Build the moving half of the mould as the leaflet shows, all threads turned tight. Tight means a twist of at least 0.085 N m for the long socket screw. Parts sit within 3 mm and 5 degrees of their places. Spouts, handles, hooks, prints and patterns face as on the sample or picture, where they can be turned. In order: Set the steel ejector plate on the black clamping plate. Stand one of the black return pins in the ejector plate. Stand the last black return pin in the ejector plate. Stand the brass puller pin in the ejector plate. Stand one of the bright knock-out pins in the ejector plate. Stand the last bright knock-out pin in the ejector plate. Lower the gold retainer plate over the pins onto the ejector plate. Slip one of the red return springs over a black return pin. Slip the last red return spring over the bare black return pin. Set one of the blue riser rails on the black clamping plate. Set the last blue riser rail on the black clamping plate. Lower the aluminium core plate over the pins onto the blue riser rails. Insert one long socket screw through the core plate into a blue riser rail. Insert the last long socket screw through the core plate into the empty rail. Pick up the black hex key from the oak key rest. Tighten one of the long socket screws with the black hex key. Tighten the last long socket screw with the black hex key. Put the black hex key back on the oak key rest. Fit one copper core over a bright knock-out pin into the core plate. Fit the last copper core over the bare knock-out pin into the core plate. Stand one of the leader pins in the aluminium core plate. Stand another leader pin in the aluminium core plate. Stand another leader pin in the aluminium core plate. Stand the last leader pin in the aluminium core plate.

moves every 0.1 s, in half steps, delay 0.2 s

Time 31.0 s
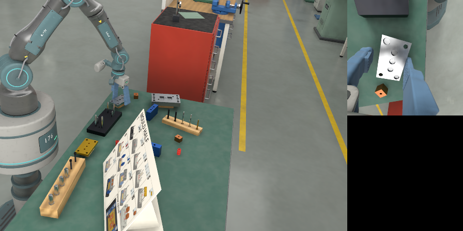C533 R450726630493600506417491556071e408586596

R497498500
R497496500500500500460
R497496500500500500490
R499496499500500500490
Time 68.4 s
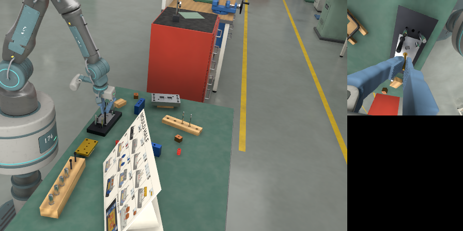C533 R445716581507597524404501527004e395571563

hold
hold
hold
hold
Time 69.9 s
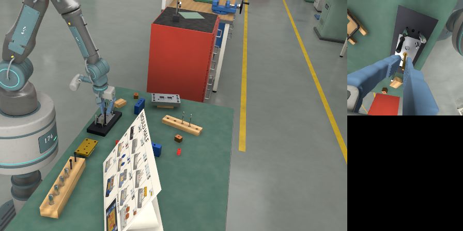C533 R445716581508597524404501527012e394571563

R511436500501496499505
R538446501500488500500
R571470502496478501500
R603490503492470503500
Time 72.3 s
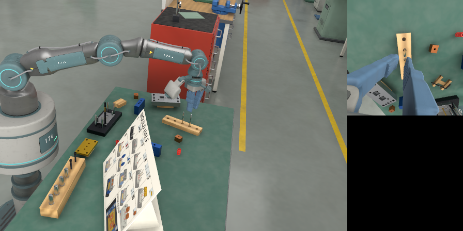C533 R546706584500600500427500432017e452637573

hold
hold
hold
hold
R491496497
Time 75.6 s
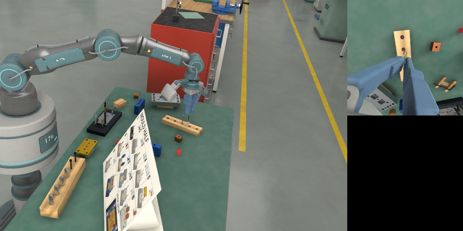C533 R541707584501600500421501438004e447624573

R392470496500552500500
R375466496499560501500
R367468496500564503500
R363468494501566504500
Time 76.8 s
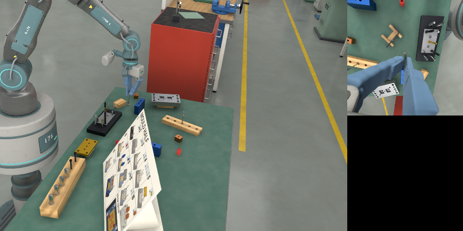C533 R466690583501600500420501559004e390570568

R414516519503544503500
R451528516503526503500
R477528509500512503500
R493518501
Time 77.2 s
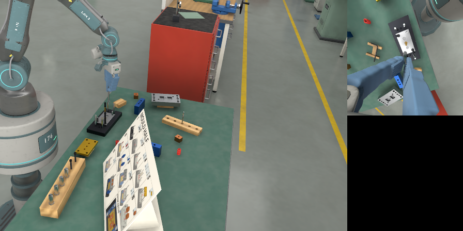C533 R449692586501600501442500582004e379566568

R496506499500500500500
hold
hold
hold
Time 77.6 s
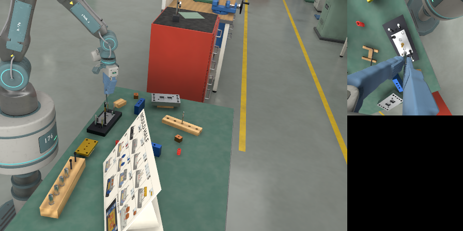C533 R448695587500600501443499582004e380567568

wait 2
R501498499
hold
R500498500
hold
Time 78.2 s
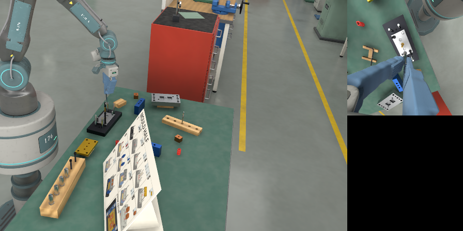C533 R448695587500600501443499582004e380567568

hold
hold
R499512499
R499528499
R499552499
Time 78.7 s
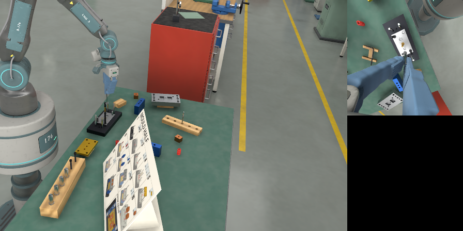C533 R448695587501600501443499582004e381567568

R499566499
R499562499
R499542499
R499518499
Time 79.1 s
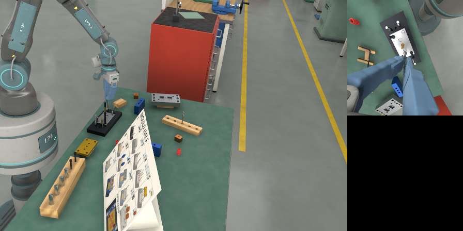C533 R449706587500600501443499582004e390570571

R496504499
hold
hold
hold
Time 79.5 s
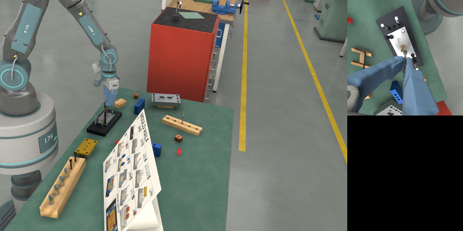C533 R449710587500600501443499582004e392571571

R499498499
R499500499
R499504499
R499504499
R497506500
R497506500
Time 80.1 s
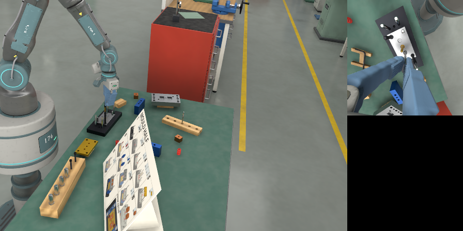C533 R449711587500600501443499582004e393571572

R497506500
R497506497
hold
hold
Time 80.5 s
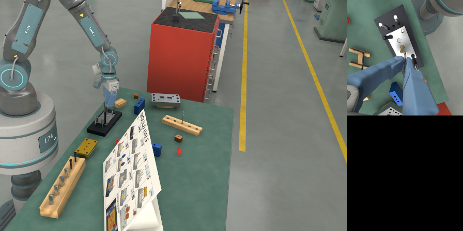C533 R449713587500600501443500582004e394572572

R499498499
hold
hold
hold
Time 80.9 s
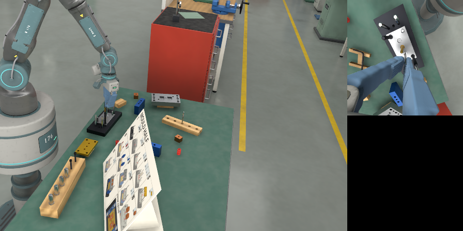C533 R449713587500600501443499582004e395572572

hold
hold
R496498499500500500510
R496498499500500500506
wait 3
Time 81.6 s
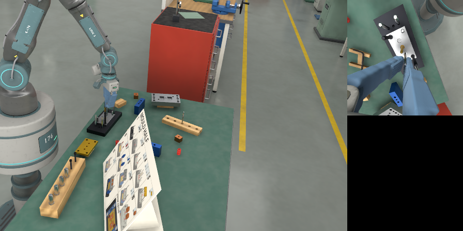C533 R449713587500600501443499582016e394572572

hold
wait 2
R499482499
R497466500
R503440500500502500500
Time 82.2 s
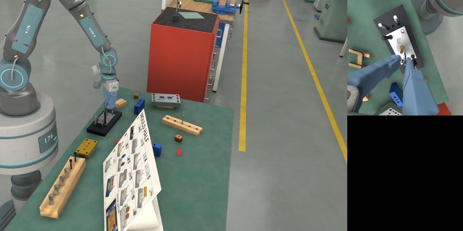C533 R449712587500600501443499582012e394572572

R513428498500508500505
R547440498500526500500
R578468498500544500500
R613496499500562500500
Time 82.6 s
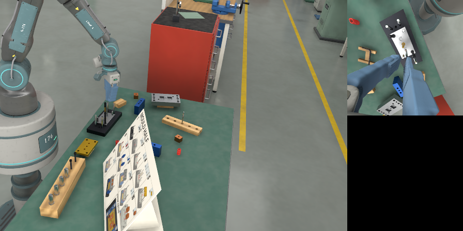C533 R452700587501600501449499586017e387569570

R633508499500574500500
R640512497500580500500
R641512498499580499500
R641512498499578499500
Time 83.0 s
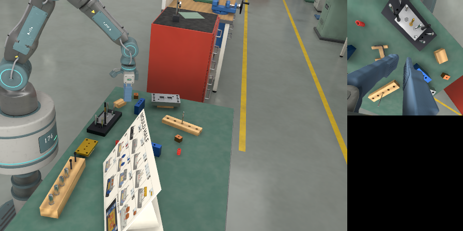C533 R477700587499600501495499600017e405577571

R643512497500578497500
R643512497500580497500
R640512497499580496500
R637512497499576496500
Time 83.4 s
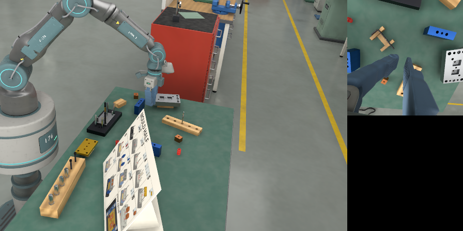C533 R506703586499600501549500587017e425592573

R629510497500572497500
R609508497500562497500
R585506499500548497500
R554502499500530497500
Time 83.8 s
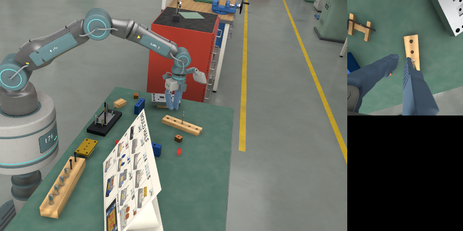C533 R532705586499600500585501553017e442615573

R530500498500518497500
R510498498
hold
hold
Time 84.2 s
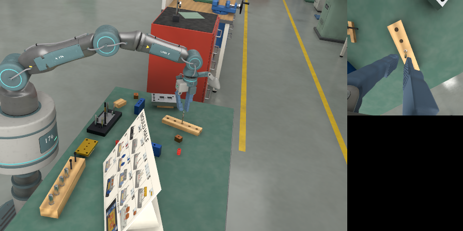C533 R540706586500600500592500539017e447625574

R499512499501500499500
R500528497
R500544497500502500500
R499548499
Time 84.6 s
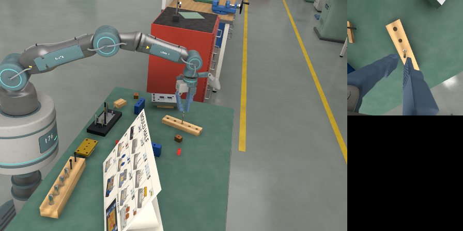C533 R541709586500600501592499539017e448626573

R497536500
R496518499
R496504499
hold
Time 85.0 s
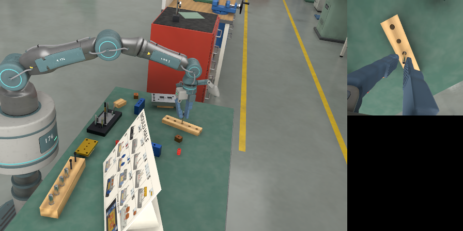C533 R541716586500600500592500538017e449630574

hold
R496496499500500500483
hold
hold
hold
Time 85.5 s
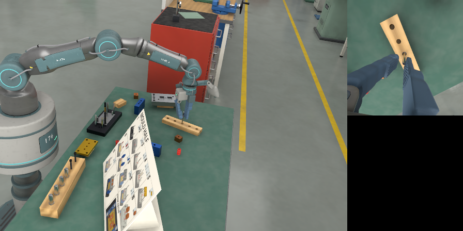C533 R541717586500600500592500538017e449630574

hold
hold
hold
hold
hold
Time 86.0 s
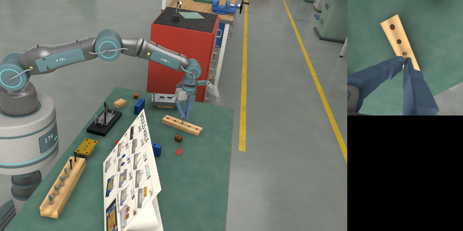C533 R541717586500600500592500538004e449630574

hold
hold
R496496499
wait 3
R497482497
R494466497
R482444496501506499500
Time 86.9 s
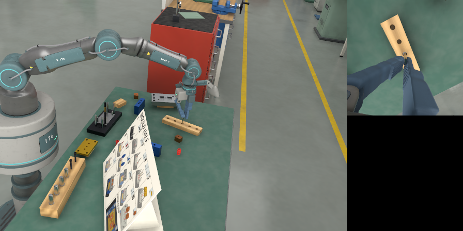C533 R541717586500600500592500538004e449629574

R462436493501514499500
R433442491500526500500
R407462487500534500500
R384476484500544500500
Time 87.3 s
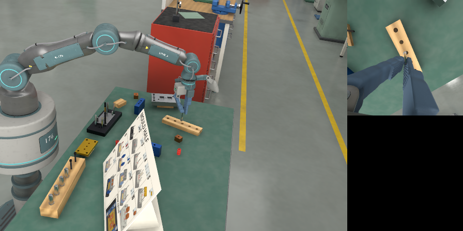C533 R536706585501600501595499532004e443615573

R370476482500550500500
R360476480500554503500
R357476480500554503500
R357476480500556503500
